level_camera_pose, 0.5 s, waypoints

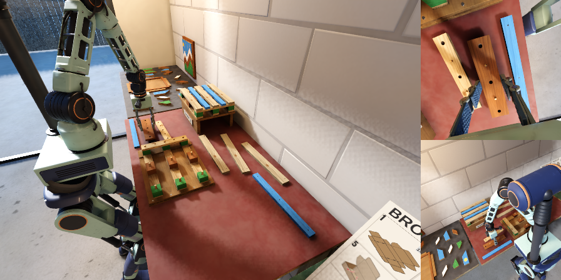R -359 593 960, -1 100 0, -93 -1 -37, 51. Base. Camera 630, -1 59 81, 100 1 0
R410648490499600500407499463051 B500500500

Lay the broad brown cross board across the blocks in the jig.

R417633480500600500424500435042
